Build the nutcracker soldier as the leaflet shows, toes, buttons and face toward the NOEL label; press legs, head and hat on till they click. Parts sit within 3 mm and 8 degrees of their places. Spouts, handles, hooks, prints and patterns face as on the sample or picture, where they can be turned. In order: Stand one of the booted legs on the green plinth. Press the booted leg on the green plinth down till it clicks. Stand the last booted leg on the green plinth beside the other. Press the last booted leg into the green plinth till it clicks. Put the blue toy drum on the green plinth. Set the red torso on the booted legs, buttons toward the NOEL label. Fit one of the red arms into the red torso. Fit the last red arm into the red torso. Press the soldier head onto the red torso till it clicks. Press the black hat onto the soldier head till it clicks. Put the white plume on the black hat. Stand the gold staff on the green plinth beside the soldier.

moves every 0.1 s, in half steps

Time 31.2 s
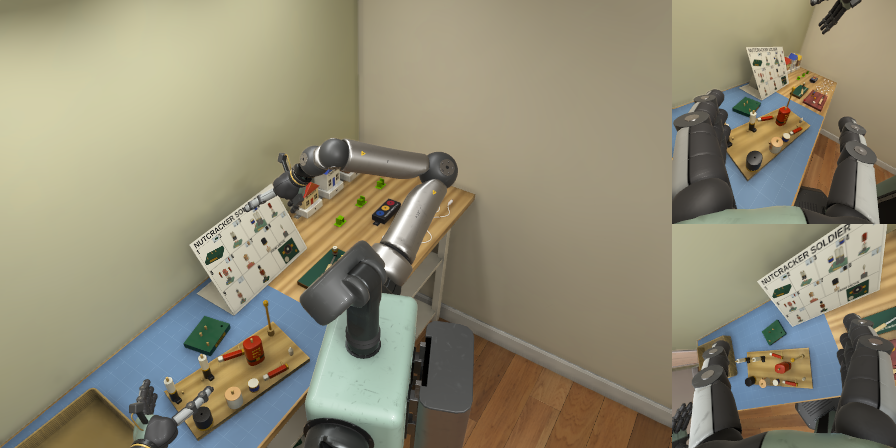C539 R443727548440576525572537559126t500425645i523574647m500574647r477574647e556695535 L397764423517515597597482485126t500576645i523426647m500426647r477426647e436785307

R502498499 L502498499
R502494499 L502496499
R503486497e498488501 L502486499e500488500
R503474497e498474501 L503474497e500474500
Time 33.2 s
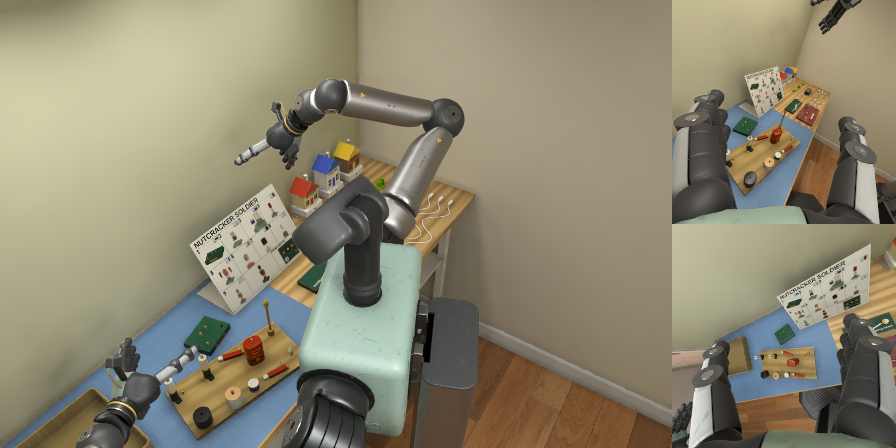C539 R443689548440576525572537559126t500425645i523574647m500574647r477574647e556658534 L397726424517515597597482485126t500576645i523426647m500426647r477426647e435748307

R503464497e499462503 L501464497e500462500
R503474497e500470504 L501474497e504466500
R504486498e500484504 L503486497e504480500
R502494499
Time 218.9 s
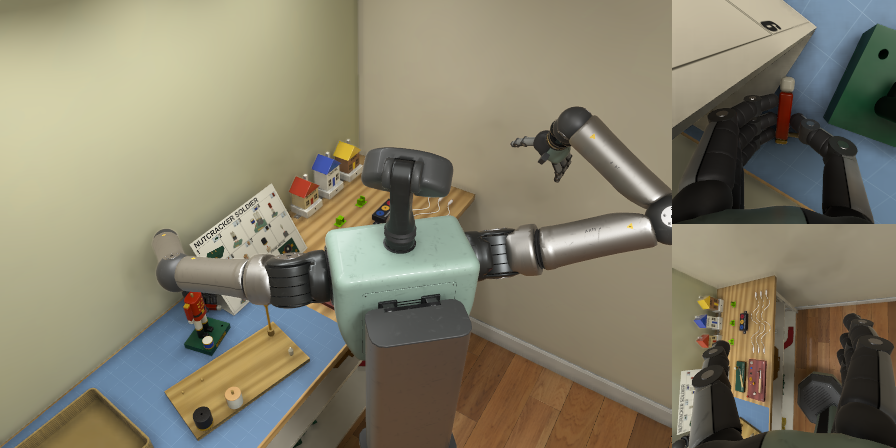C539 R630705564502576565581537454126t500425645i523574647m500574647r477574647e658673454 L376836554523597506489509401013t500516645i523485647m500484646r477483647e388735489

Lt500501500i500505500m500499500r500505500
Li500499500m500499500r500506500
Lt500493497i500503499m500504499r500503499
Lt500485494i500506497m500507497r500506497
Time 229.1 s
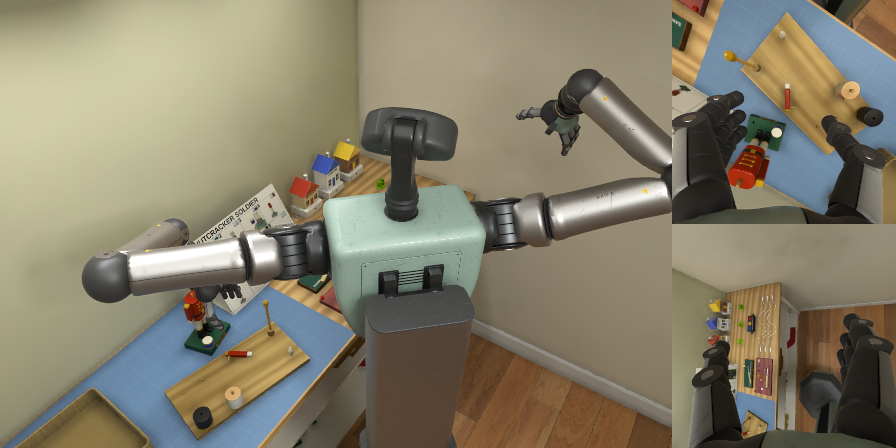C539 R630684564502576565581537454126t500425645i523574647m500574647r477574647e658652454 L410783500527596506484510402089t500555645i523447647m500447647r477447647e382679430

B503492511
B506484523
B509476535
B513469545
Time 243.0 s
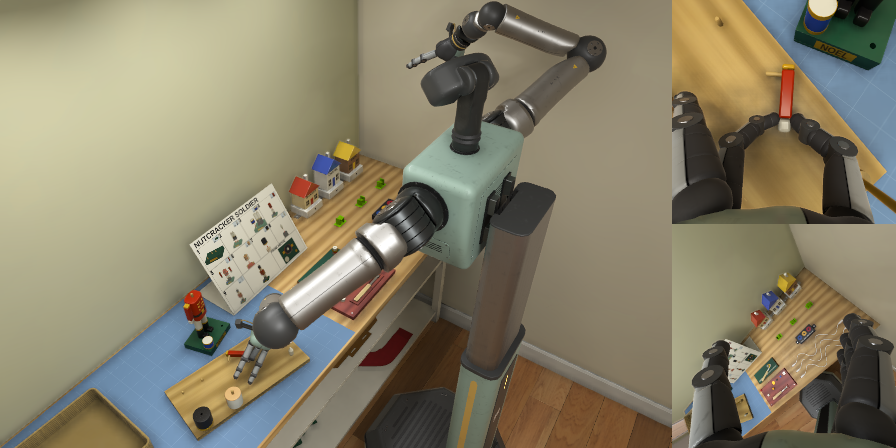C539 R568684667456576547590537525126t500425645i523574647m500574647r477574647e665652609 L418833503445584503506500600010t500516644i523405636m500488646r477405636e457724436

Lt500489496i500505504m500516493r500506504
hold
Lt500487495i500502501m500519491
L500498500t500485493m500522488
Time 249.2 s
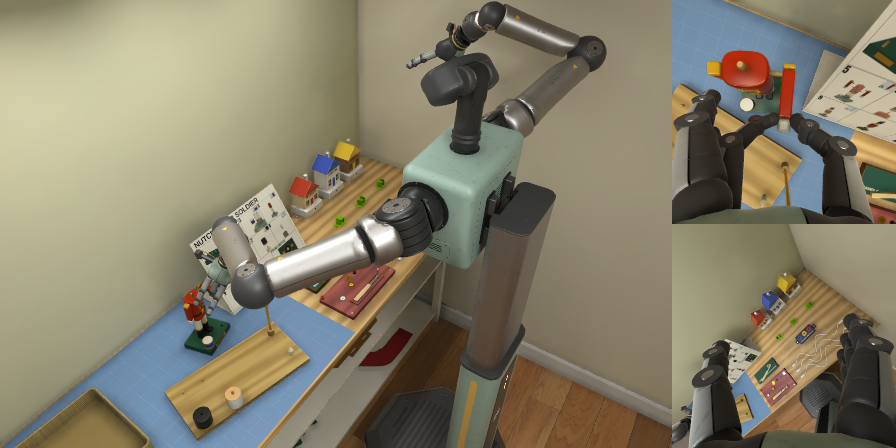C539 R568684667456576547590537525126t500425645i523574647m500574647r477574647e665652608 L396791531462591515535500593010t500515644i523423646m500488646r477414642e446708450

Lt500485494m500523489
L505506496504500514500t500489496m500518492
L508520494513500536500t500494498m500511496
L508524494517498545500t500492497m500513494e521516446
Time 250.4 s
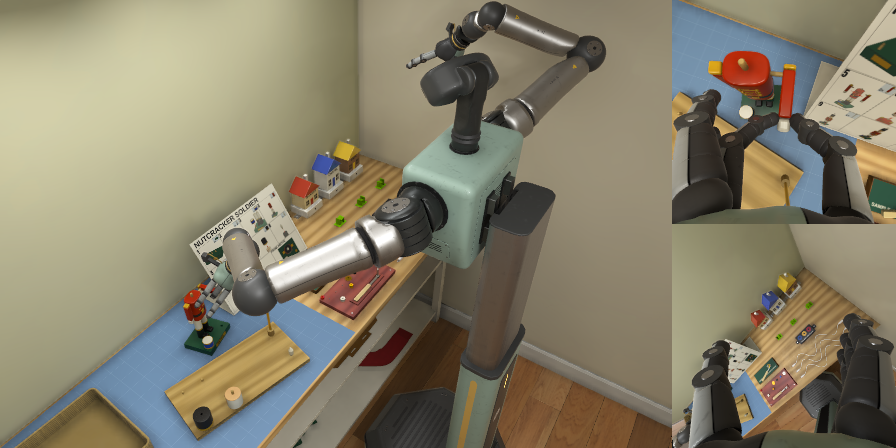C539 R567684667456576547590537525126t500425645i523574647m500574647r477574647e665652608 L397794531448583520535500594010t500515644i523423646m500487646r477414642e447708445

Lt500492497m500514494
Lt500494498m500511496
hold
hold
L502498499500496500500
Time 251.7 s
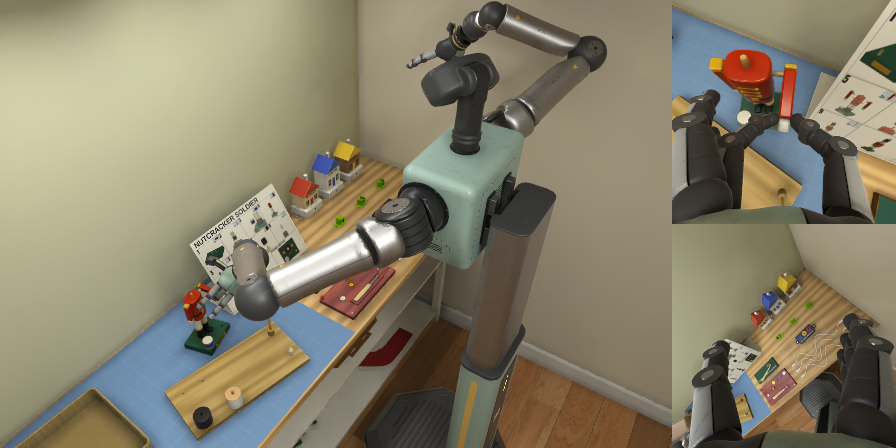C539 R568683667456576547590537525126t500425645i523574647m500574647r477574647e665652608 L397795531441578520531499595010t500516644i523422645m500488646r477414642e448709444

L496470500482500451500t500487494m500521490
L497474497485500459500t500485494m500523489
L500484496491500478500m500524488
L503500497501500502500t500486495i500501500m500521490
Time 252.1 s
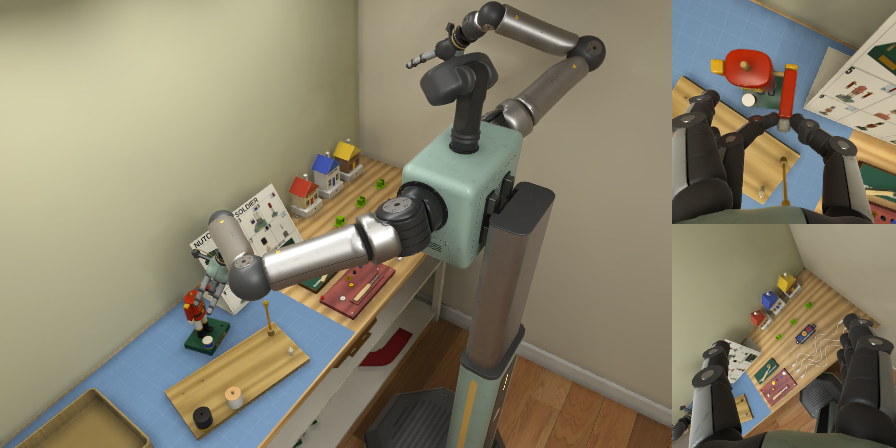C539 R567684667456576547590537524126t500425645i523574647m500574647r477574647e665652608 L396791531464592512532501595009t500515644i523422645m500488646r477414642e444705453

L505514496509500527500t500491497i500501501m500514494
L508524494516498543500t500493497m500512495
L507526495517498547500t500491497m500514494e521520450
L505522496515498541500t500489496m500518492e515514463
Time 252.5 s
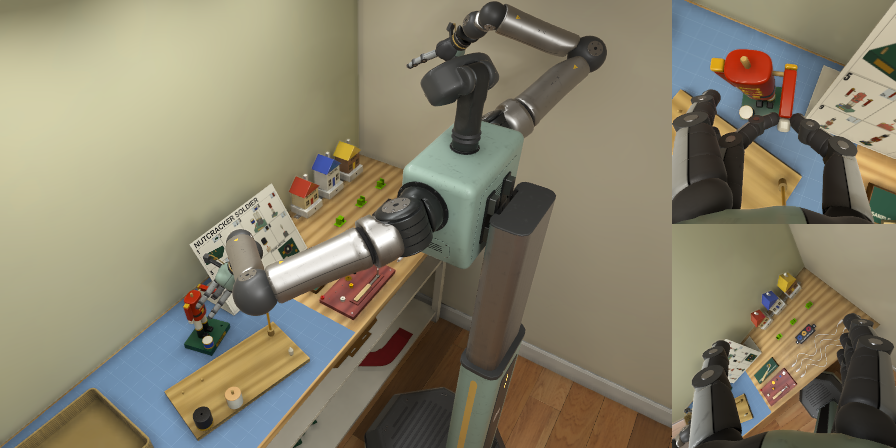C539 R568683667456576547590537525126t500425645i523574647m500574647r477574647e665652608 L397795531442579520531499595010t500516645i523423645m500488646r477414642e447709445

L503512497510500524500t500487494m500520490
Lt500485494m500522489
L499498498501500502500t500488495m500518491
Lt500494498m500511496
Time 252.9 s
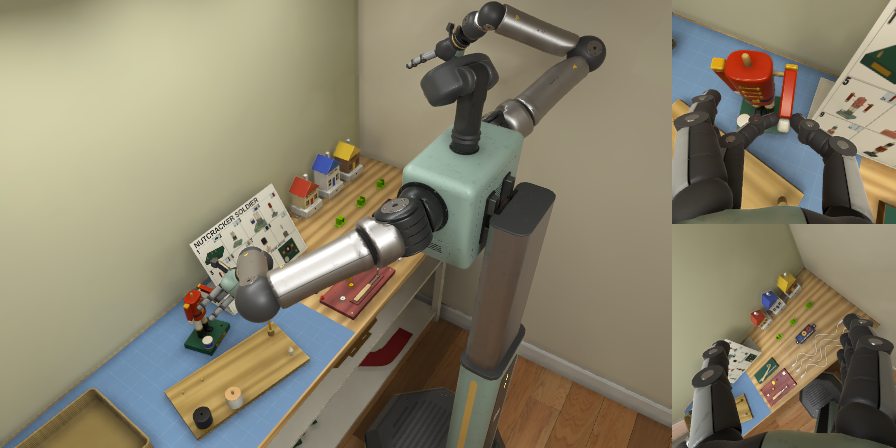C539 R568684667456576547590537524126t500425645i523574647m500574647r477574647e665652609 L397797531434571523531499595010t500515644i523423646m500488646r477414642e449710442

Lt500496499m500507498r500499499
Lt500499500m500502500r500499500
Lt500500499m500500499
Lt500500499m500500499r500499499
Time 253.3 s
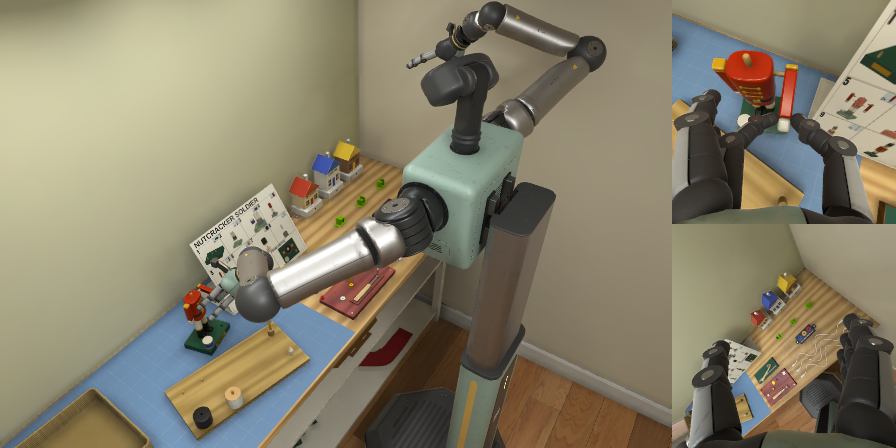C539 R568683667456576547590537525126t500425645i523574647m500574647r477574647e665652608 L397796531434571522531499595012t500516645i523423646m500487647r477415642e449710442

Lt500501499m500500499
Lt500501500m500499500r500501501
Lt500504500i500498499m500496500
Lt500507500i500488494m500492500r500492495
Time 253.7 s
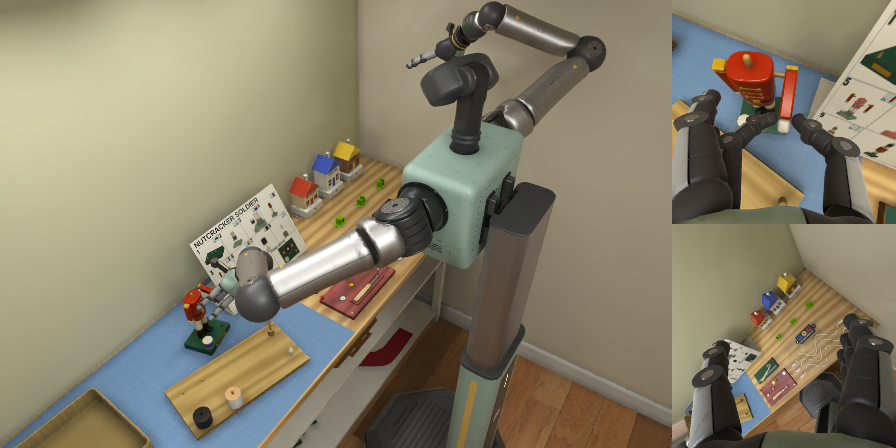C539 R568684667456576547590537525126t500425645i523574647m500574647r477574647e665652608 L397796531434571522531499595017t500519644i523422645m500484646r477414642e449710442

Li500484490
Lt500503500i500483489m500496500r500488491
L504494498i500487491
L509484496i500491494r500495496
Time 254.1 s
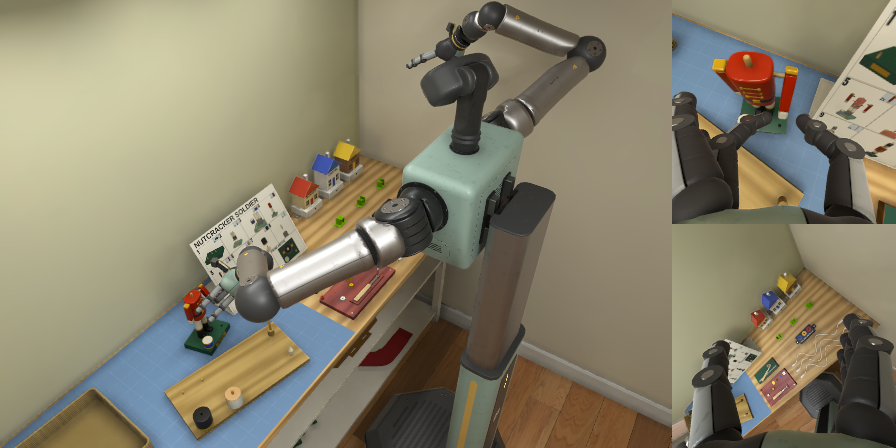C539 R568684667456576547590537525126t500425645i523574647m500574647r477574647e665652608 L397796531434571522531499595027t500523644i523402633m500478646r477404635e449709442

L508470494t500503500i500494495m500496500r500496497
L496456491498500496500t500507500m500493500r500496497
L478450488498502494500t500510500i500498498m500490500
L453452485496504491500t500512500i500497498m500489500r500496496
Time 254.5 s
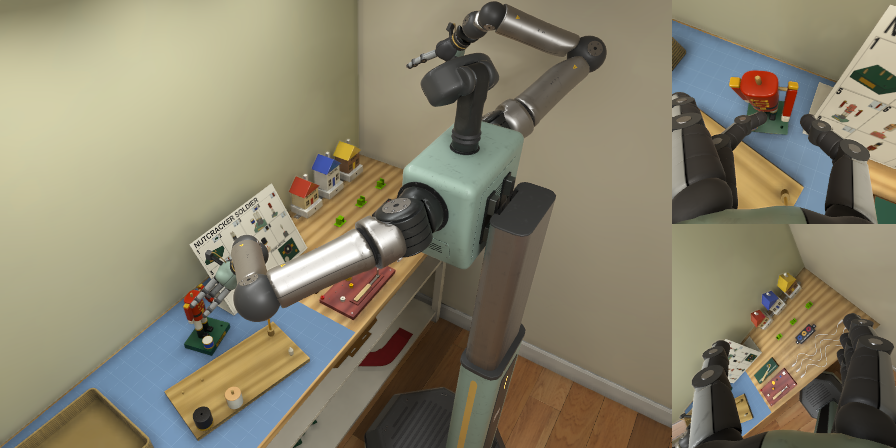C539 R568683667456576547590537525126t500425645i523574647m500574647r477574647e665652608 L394787529436573522532499595042t500530645i523401632m500471646r477401632e449706439

L439468484495504489500t500512500i500497498m500489500
L440492486496504491500t500512500i500497497m500488500r500496496
L452514489497504493500t500512500m500488500r500497498
L466518490498502494500t500513500i500498498m500488500
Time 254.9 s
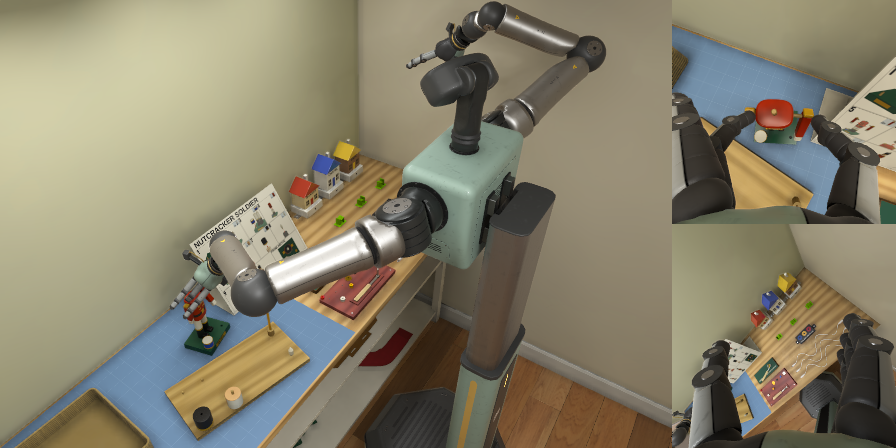C539 R567684667456576547590537525126t500425645i523574647m500574647r477574647e665652609 L382786527442578522535500594069t500543645i523400631m500457647r477400631e448704441

L480510493498502496500t500513500i500497497m500488500r500496497
L494504496t500513500m500488500r500498498
Lt500513500m500488500
Lt500513500m500489500r500499499
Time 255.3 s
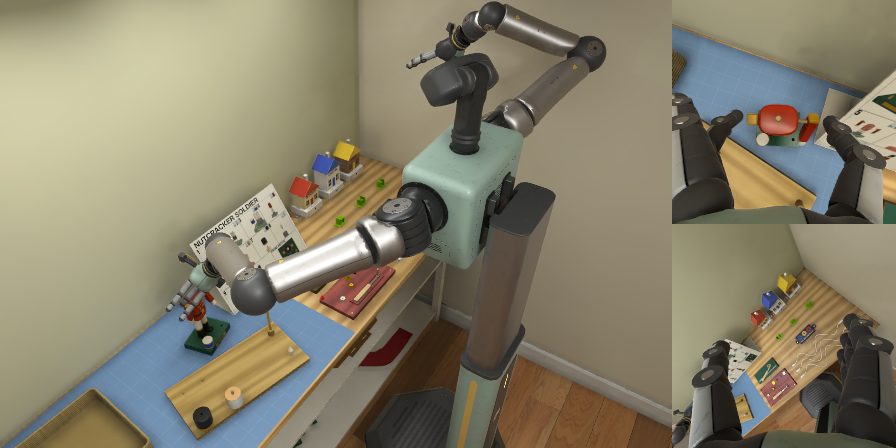C539 R568683667456576547590537525126t500425645i523574647m500574647r477574647e665652608 L380788526443579522535500593094t500556645i523400631m500444647r477399631e447704442

hold
hold
Lt500502500
hold
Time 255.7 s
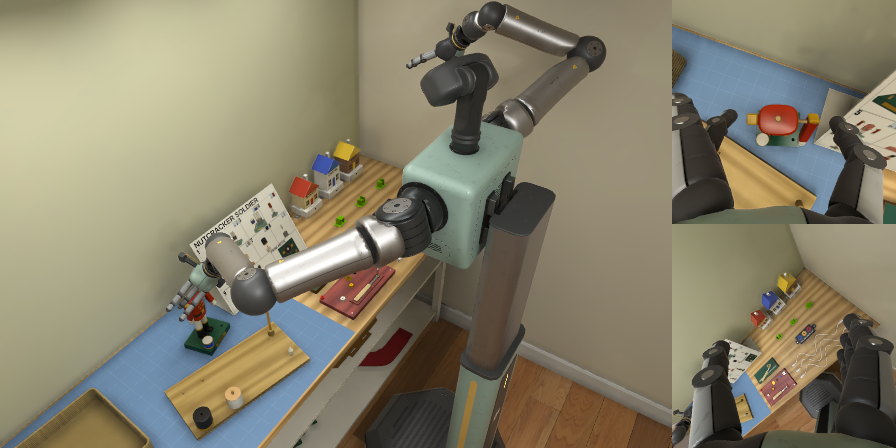C539 R567683667456576547590537525126t500425645i523574647m500574647r477574647e665652608 L380788526443579522535500594109t500565645i523400631m500437647r477399630e447704442

hold
hold
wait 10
L500514500500496500500
L500528500500494500500
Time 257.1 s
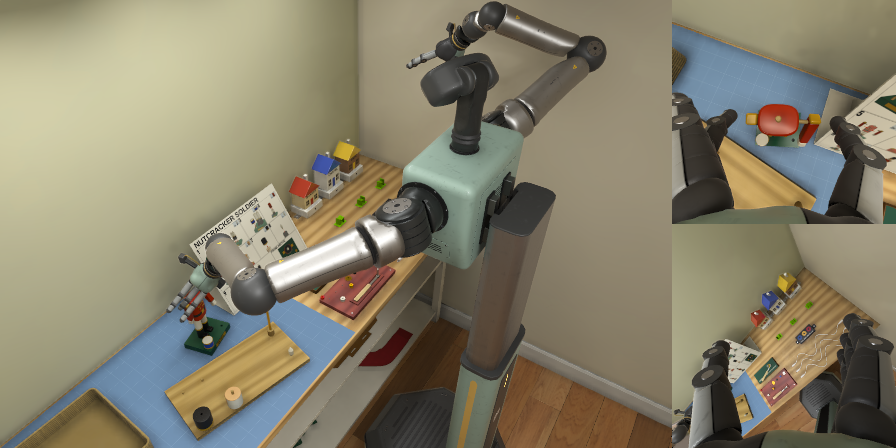C539 R568683667456576547590537525126t500425645i523574647m500574647r477574647e665652608 L380790526442579521534500594110t500565645i523400631m500437647r477399630e447705443

L500534500
L501528497501498502500
L503516497
hold
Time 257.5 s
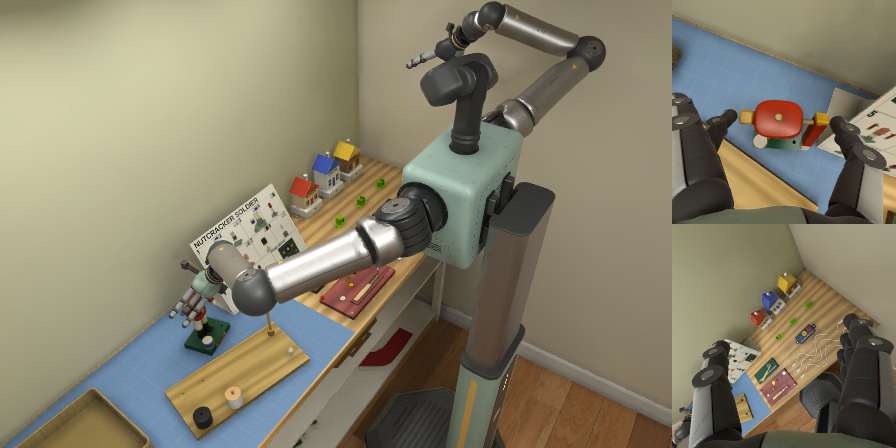C539 R567683667456576547590537525126t500425645i523574647m500574647r477574647e665652608 L380795526442579520532500595110t500565645i523400631m500437647r477399630e447707445

hold
Lt500497500i500498498m500501500r500499499
Lt500494500m500504500
hold
Lm500504500
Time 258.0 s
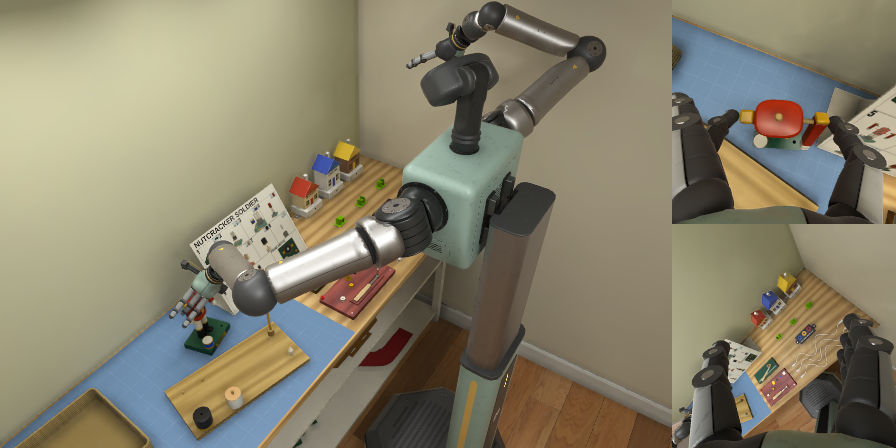C539 R568683667456576547590537525126t500425645i523574647m500574647r477574647e665652608 L380795526442579520532500595104t500561645i523400632m500439647r477399631e447707444

Lm500505500
Lt500498500
Lt500497500m500505500
Lt500501500m500501500
Lt500493501i500498498m500514501r500499499
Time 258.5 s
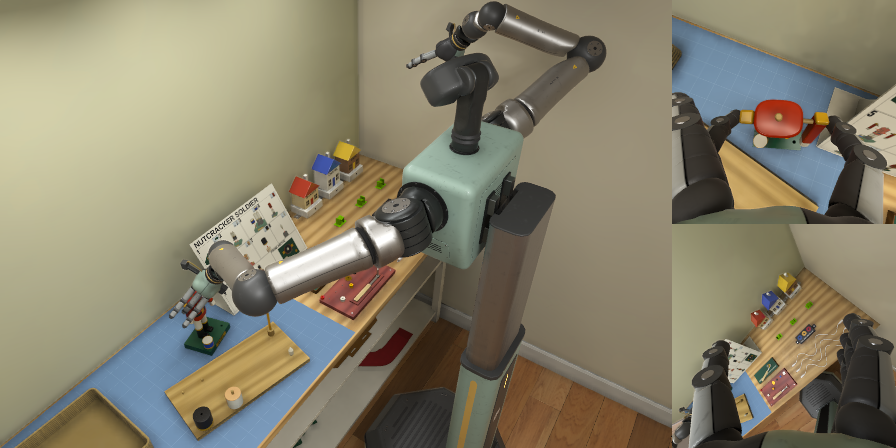C539 R568683667456576547590537525126t500425645i523574647m500574647r477574647e665652608 L380795526442579520532500595097t500559645i523400632m500444647r477399631e447707444

Lt500480501i500501501m500533498r500502502
Lt500466498i500504503m500550491r500505504
Lt500466497i500506504m500549489r500507505
Lt500464494i500506505m500549485r500507505
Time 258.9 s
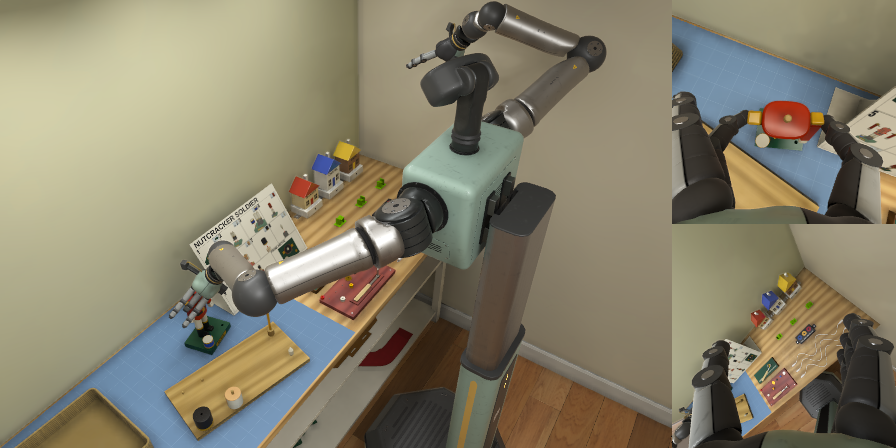C539 R568683667456576547590537525126t500425645i523574647m500574647r477574647e665652608 L380795526441579520532500595079t500551646i523405635m500455647r477404635e447707444

Lt500463493i500507505m500550484r500507505
Li500507504r500507504
Li500506504r500507504
Lt500466494i500505503r500506504
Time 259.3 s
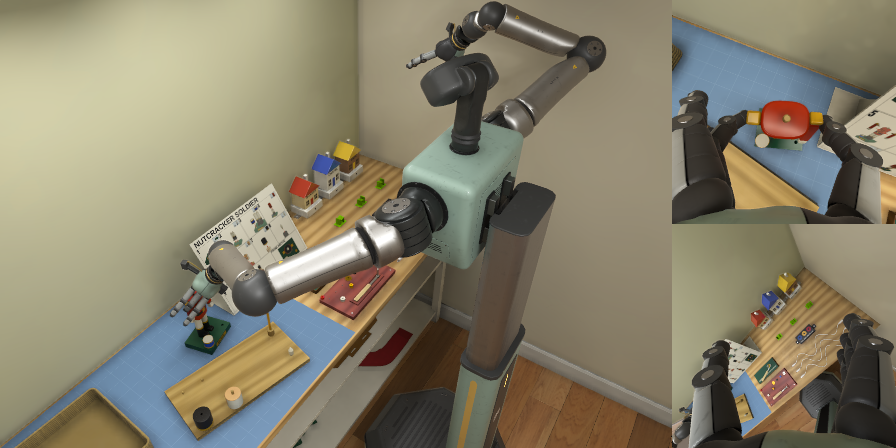C539 R568683667456576547590537525126t500425645i523574647m500574647r477574647e665652608 L380795526442579520532500595077t500549645i523413641m500454647r477413641e447707445

Li500506503r500507504
Li500503502r500505503
Li500503501r500502501
Li500502501r500501500
hold
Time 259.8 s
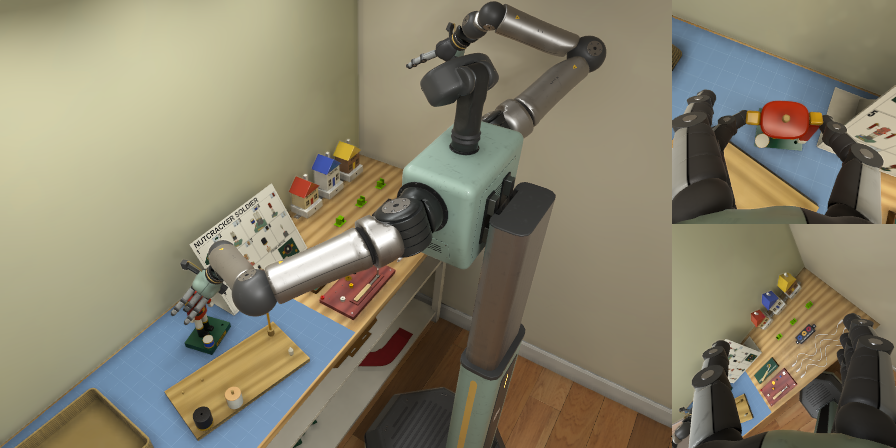C539 R568683667456576547590537525126t500425645i523574647m500574647r477574647e665652608 L380795526442579520532500595078t500550645i523419644m500454647r477420644e447707445

Li500502501r500501500
Lr500502501
Lr500503501
Li500502500
hold
Li500502500
hold
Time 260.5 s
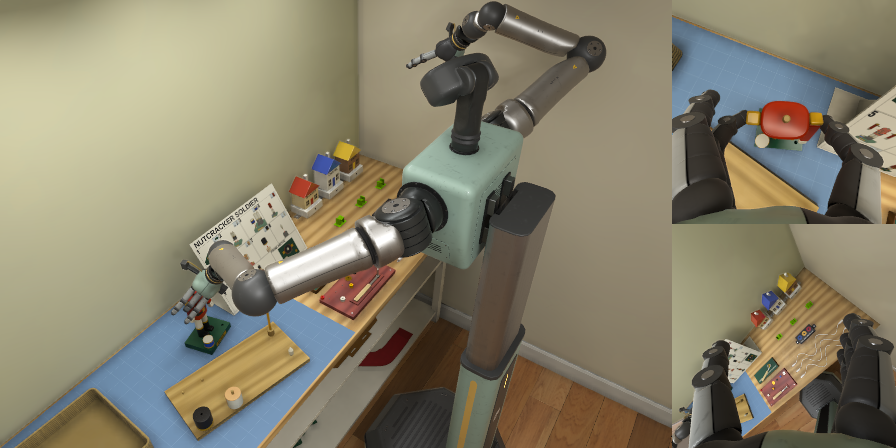C539 R568683667456576547590537525126t500425645i523574647m500574647r477574647e665652608 L380795526441579520532500595078t500550645i523423645m500454647r477423645e447707445

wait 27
L500498500
hold
hold
hold
hold
hold
hold
hold
L502500499
hold
hold
L500500496500502500500
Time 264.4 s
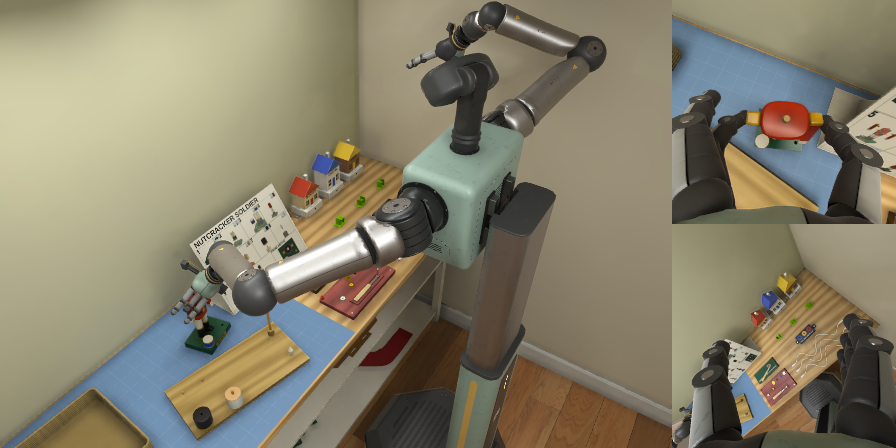C539 R568683667456576547590537525126t500425645i523574647m500574647r477574647e665652608 L380795526441579520532500595078t500550645i523423645m500454647r477423645e447707445

L499500492t500473497m500540491
L499500492500502500500t500491500m500514499
Lt500501500m500499500
hold
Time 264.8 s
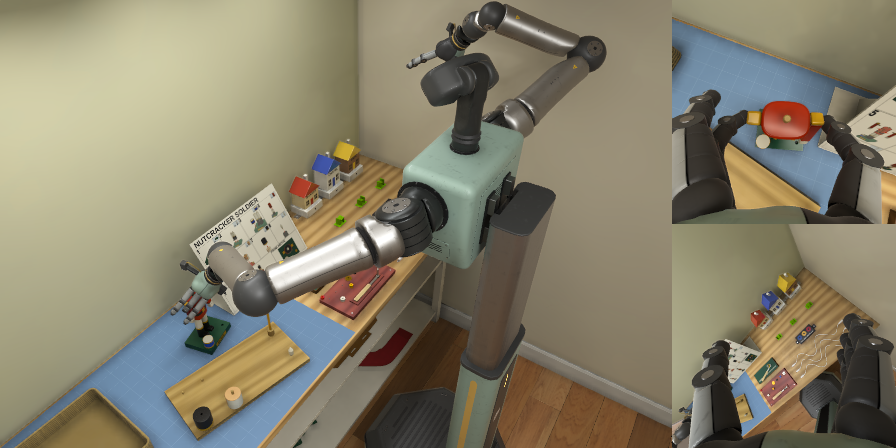C539 R568684667456576547590537524126t500425645i523574647m500574647r477574647e665652608 L380795526442579521534500594082t500553645i523423645m500453647r477423645e447707444

Lm500499500
L500500496t500499500m500499500
L500498496t500502500i500497499m500497500r500497499
L500490496
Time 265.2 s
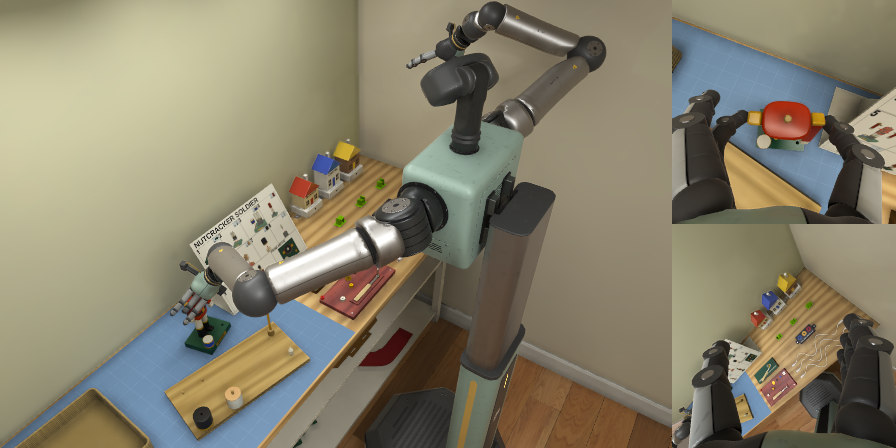C539 R568684667456576547590537525126t500425645i523574647m500574647r477574647e665652608 L380795525442579521534500594086t500555645i523422644m500451647r477421645e447707444

L501480497t500501501
L500470500
L502466499
L502468499
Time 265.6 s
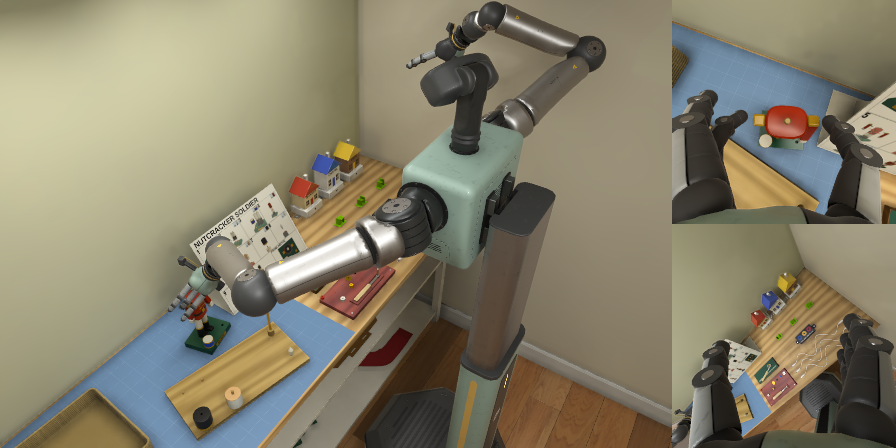C539 R567683667456576547590537525126t500425645i523574647m500574647r477574647e665652608 L379790525442579521533500594088t500555646i523420644m500449647r477420644e448705442

L503480501t500501500i500491495m500497500r500491495
L500490500t500502499i500484491m500496500r500486492
L502496499i500484490r500486492
Lt500501499i500487491r500487491
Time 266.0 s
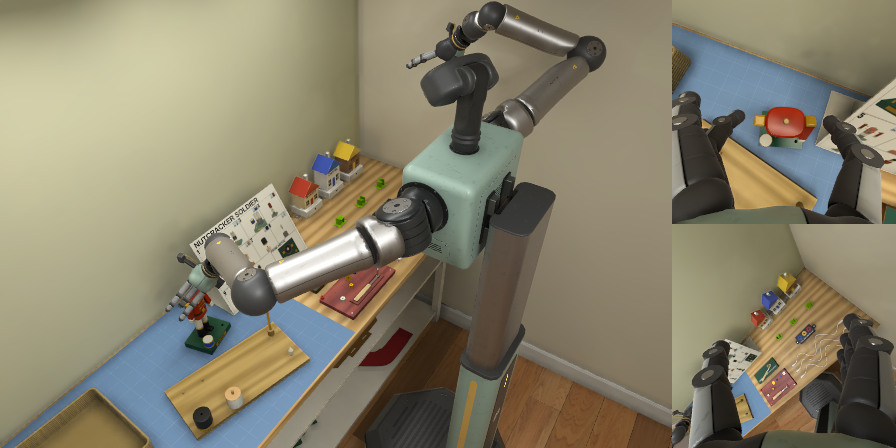C539 R568683667456576547590537525126t500425645i523574647m500574647r477574647e665652608 L379787525442579521534500594093t500557645i523405635m500446647r477406636e447704442

Lt500499500i500492493r500491493
Lt500499500i500494495r500494495
Lr500496497
L507498495
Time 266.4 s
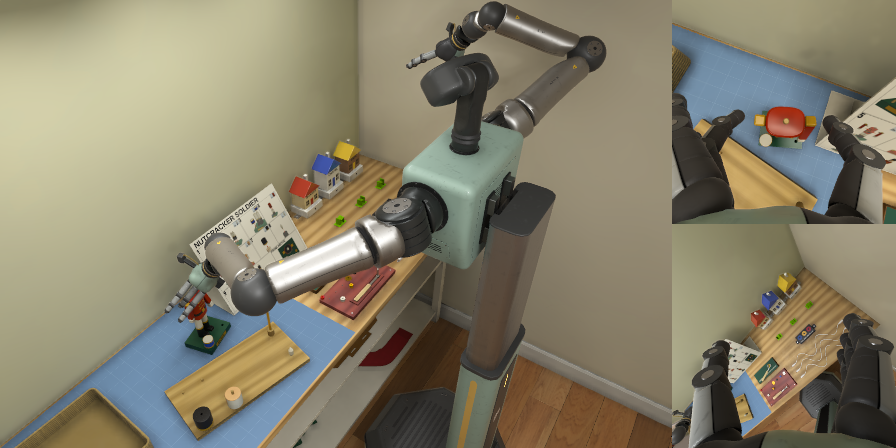C539 R568683667456576547590537525126t500425645i523574647m500574647r477574647e665652608 L380787525442579521534500594092t500556645i523398629m500446647r477399631e447704442

L520500485502500504500
L531512476503502507500r500498498
L535538470504502509500
L536558472505502511500
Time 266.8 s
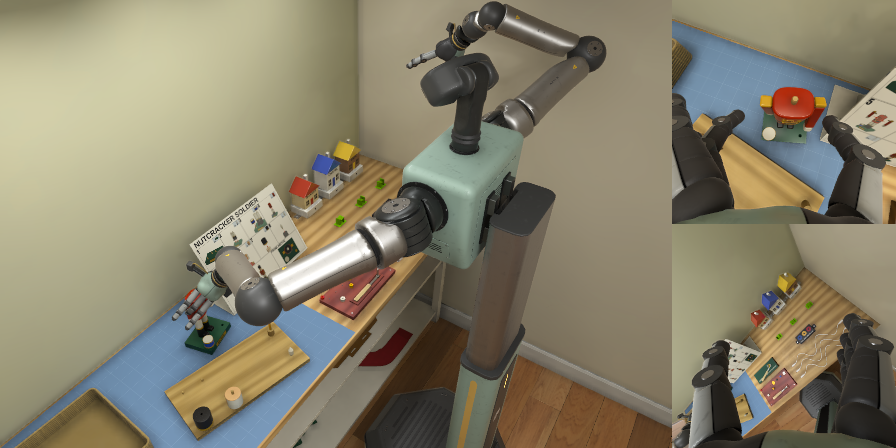C539 R568683667456576547590537525126t500425645i523574647m500574647r477574647e665652608 L385791521439576522534500594092t500556645i523398629m500446647r477399631e450705436

L529566477505502511500
L519558483504500509500
L513542490502500506500
L508524494
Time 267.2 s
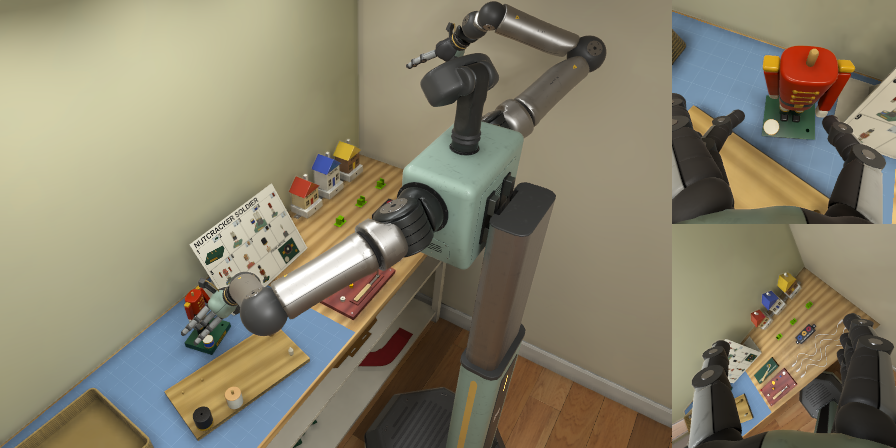C539 R567683667456576547590537525126t500425645i523574647m500574647r477574647e665652609 L389803518434571524535500594092t500556645i523398629m500446647r477399631e453710434

L506510498501500502500
hold
hold
L501496497
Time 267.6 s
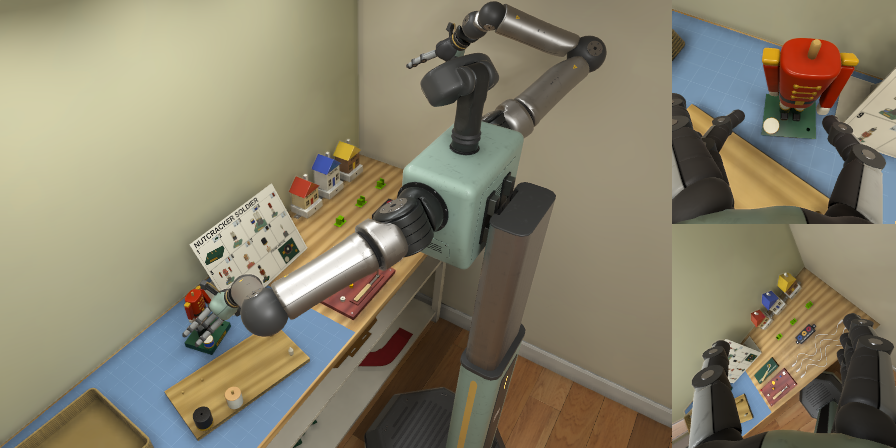C539 R568683667456576547590537525126t500425645i523574647m500574647r477574647e665652608 L390805517434571525535500594092t500556645i523398629m500446647r477399631e453711434

L496498500
L489504505
L482508510
L478512509
